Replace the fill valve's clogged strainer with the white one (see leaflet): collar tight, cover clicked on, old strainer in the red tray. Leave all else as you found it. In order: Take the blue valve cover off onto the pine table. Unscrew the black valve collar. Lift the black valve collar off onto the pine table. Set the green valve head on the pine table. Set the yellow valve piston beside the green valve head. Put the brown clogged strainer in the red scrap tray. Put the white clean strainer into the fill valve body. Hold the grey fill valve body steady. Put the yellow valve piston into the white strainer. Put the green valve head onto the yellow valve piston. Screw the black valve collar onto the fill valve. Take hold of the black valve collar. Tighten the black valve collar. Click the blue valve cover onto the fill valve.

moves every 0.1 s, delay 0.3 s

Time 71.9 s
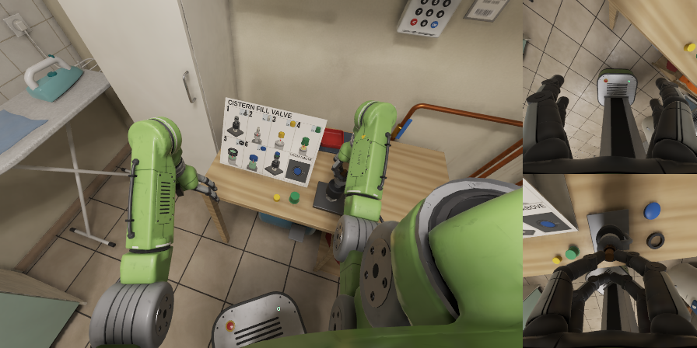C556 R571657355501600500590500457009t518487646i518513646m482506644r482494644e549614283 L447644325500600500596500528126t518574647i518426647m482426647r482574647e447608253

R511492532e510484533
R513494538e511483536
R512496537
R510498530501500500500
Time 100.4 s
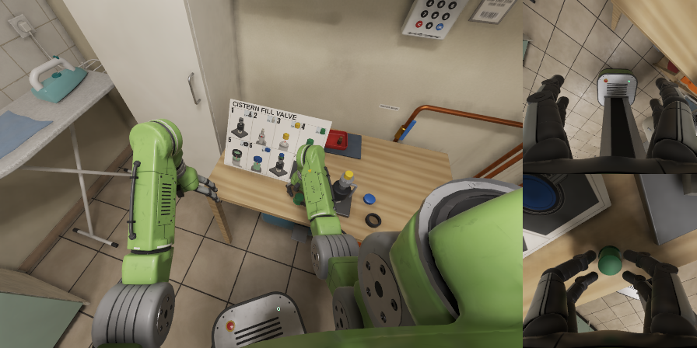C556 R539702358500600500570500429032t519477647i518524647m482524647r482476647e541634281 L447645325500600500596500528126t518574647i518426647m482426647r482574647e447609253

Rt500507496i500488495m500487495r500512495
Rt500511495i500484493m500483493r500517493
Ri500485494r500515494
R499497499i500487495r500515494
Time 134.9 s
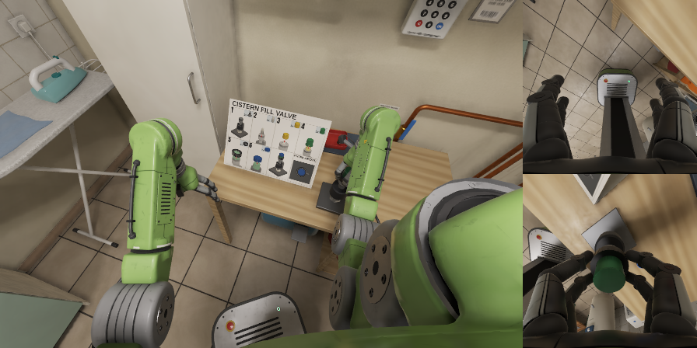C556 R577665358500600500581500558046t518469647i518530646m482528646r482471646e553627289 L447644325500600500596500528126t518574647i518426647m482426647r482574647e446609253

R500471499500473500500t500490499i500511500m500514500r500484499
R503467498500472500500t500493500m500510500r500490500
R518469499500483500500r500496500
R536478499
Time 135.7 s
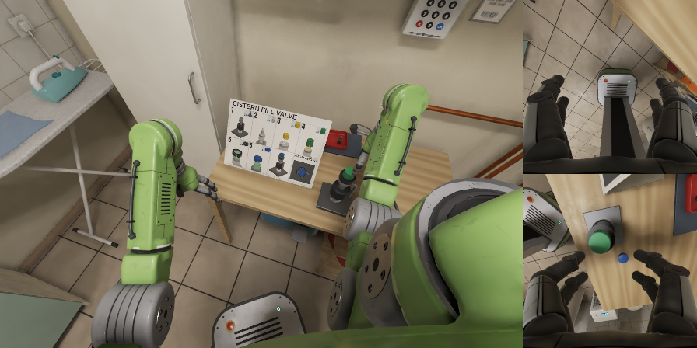C556 R590649358500600500552500585069t518457647i518542646m482543646r482456646e560613293 L447644325500600500596500528126t518574647i518426647m482426647r482574647e447609253

R529551499501505499500
R521555498501505499500
R514558498501505499500
R510557499502505499500
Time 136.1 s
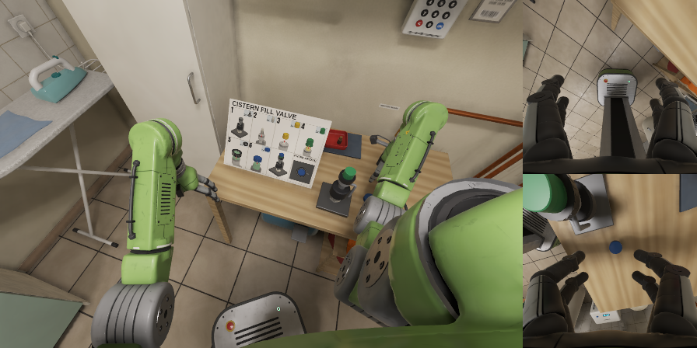C556 R608667358499600499558501581070t518457647i518542646m482543646r482457646e567623296 L447644325500600500596500528126t518574647i518426647m482426647r482574647e446609252

R505549499
R502539499502502499500
R500527499501502499500
R499517499
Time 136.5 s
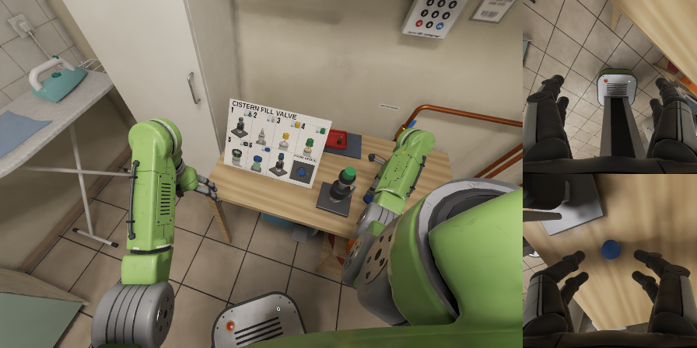C556 R613691358499600499563501578070t518457647i518542646m482543646r482457646e569629295 L447644325500600500596500528126t518574647i518426647m482426647r482574647e446609252

R498509499
R499504499
R499501499
hold
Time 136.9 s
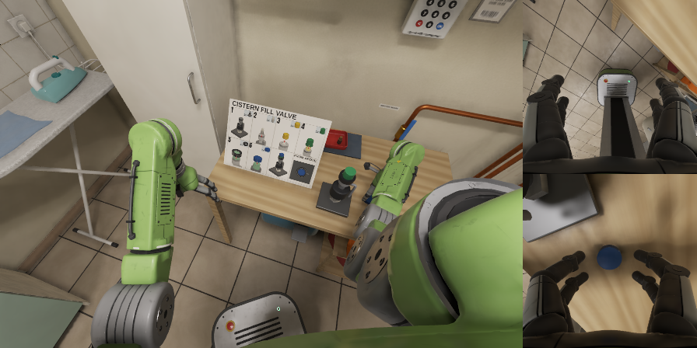C556 R613700358499600499564501577070t518457647i518542646m482543646r482457646e569630295 L447644325500600500596500528126t518574647i518426647m482426647r482574647e446609252

hold
hold
R500504499t500505499i500494500m500494500r500506500
R500510498t500511499i500489500m500488500r500511500
R500512498t500512500i500488500m500488500r500512500
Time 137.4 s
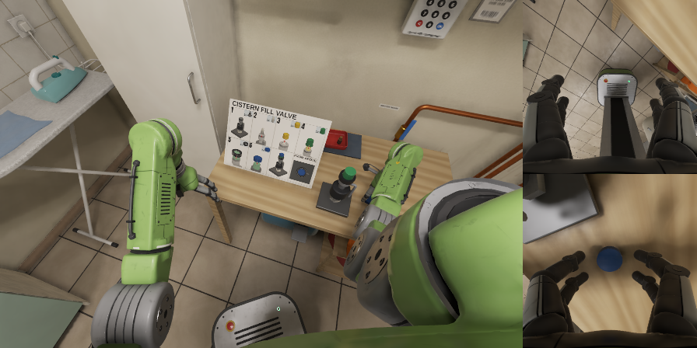C556 R613700358500600500564500577070t518457647i518542646m482543646r482457646e569630295 L447644325500600500596500528126t518574647i518426647m482426647r482574647e446609252

R500510498t500512500i500488500m500488500r500512500
R499507498t500511500i500488500m500488500r500512500
R499505499t500511500i500488500m500489500r500512500
Rt500501500i500499500m500499500r500501500
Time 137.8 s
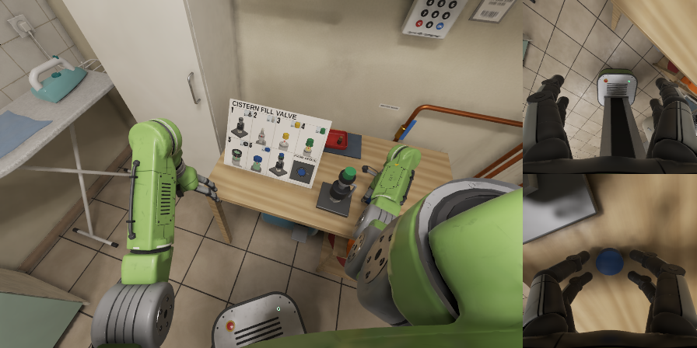C556 R613704358500600500564500577052t518466646i518534646m482534646r482466646e570631296 L447644325500600500596500528126t518574647i518426647m482426647r482574647e447609253

Rt500505499i500492498m500492498r500508498
Rt500512495i500482493m500482493r500518493
Rt500520492i500472488m500471488r500529488
R500498499
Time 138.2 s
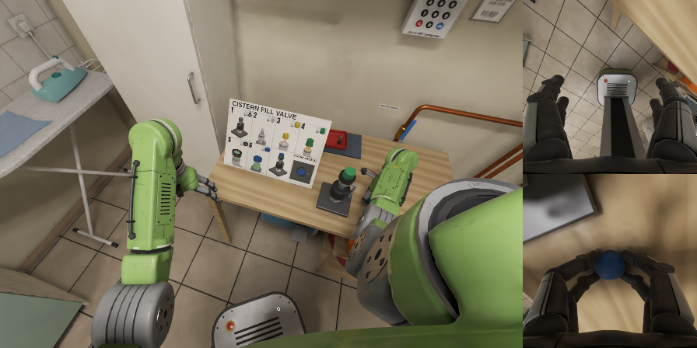C556 R613707358500600500564500577030t518477647i518523647m482524647r482476647e570631296 L447644325500600500596500528126t518574647i518426647m482426647r482574647e446609253

R500490499m500475490
R499480499i500476490
R498466499
R497455498
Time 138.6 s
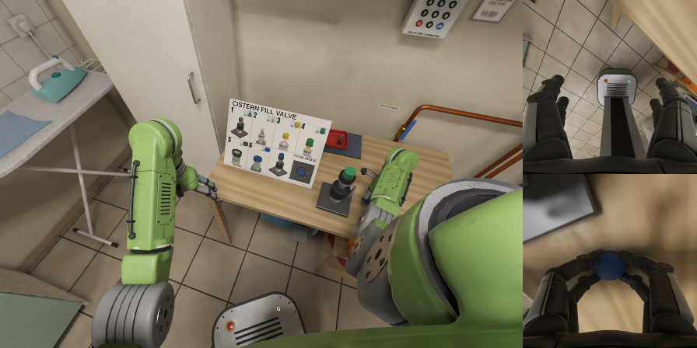C556 R613707358500600500564500577024t519480645i518520645m482521645r482479645e569631295 L447644325500600500596500528126t518574647i518426647m482426647r482574647e446609252

R494446499500499500500
R491442499
R487441499499499500500
R482443499
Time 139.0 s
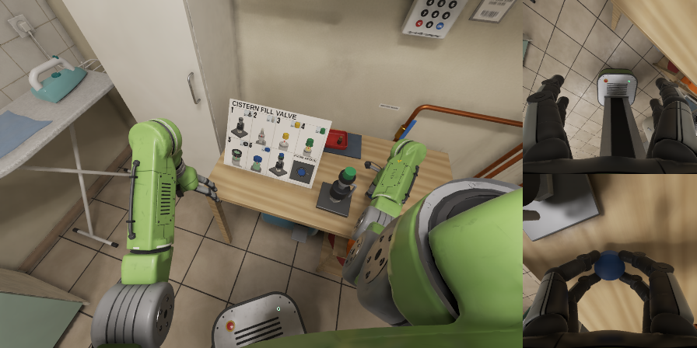C556 R613691358500600501564499577024t519480645i518520645m482521645r482479645e568630294 L447644325500600500596500528126t518574647i518426647m482426647r482574647e446609252

R476445500499499501500
R470449500499499501500
R463455499499499501500
R456462499499498501500
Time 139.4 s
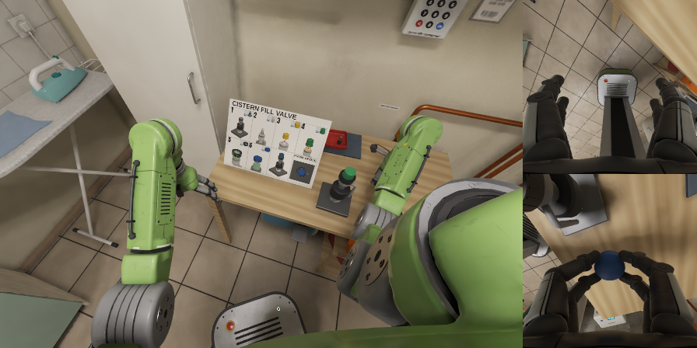C556 R607666358501600501563499578024t519480645i518520645m482521645r482479645e566624295 L447644325500600500596500528126t518574647i518426647m482426647r482574647e446609253

R451475499
R452489498
R464503498
R478511499
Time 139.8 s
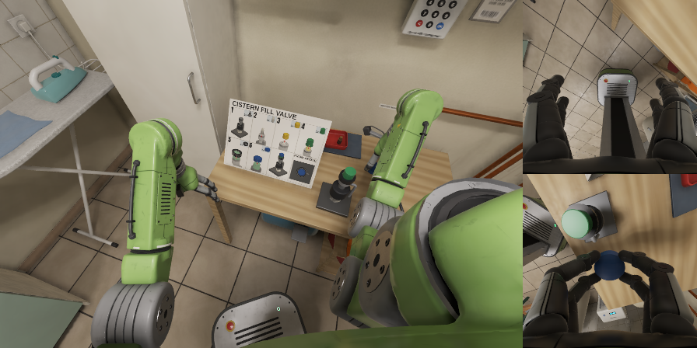C556 R590649358501600501561499579024t519480645i518520645m482521645r482479645e558614292 L447644325500600500596500528126t518574647i518426647m482426647r482574647e447609253

R490509499
hold
R500500499
hold
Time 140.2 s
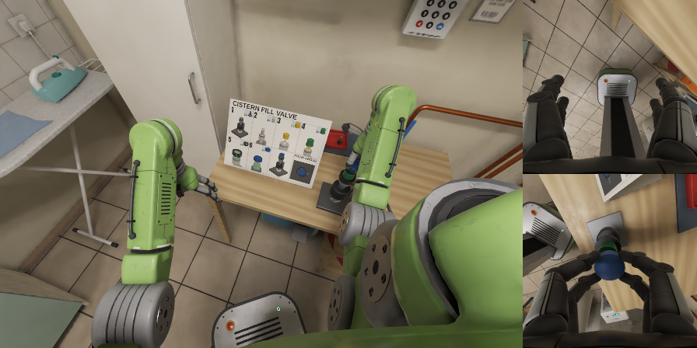C556 R577650358500600500561499579024t519480645i518520645m482521645r482479645e554616290 L447644325500600500596500528126t518574647i518426647m482426647r482574647e447609253

Re497481493
hold
hold
R499502498
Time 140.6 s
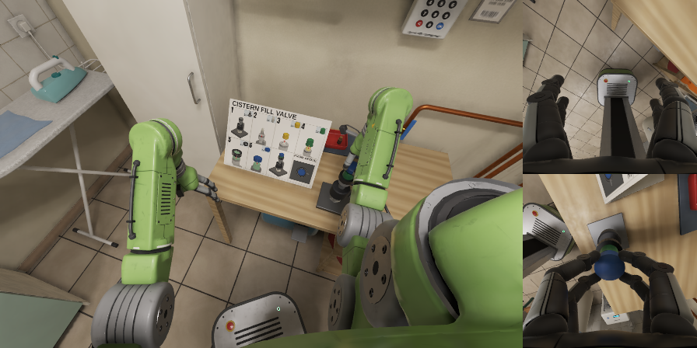C556 R577651358500600500561500579024t519480645i518520645m482521645r482479645e553616290 L447644325500600500596500528126t518574647i518426647m482426647r482574647e447609253

R499505497
R499507497e499504499
R499506498e499502498
R499507499e499502498
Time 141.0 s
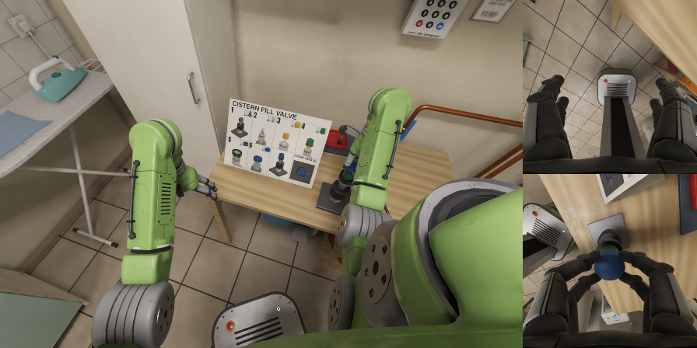C556 R577652358500600500561500579024t519480645i518520645m482521645r482479645e553617290 L447644325500600500596500528126t518574647i518426647m482426647r482574647e447609253

R500509499e499504499
R500510499e499505498
R500511499
R499513498
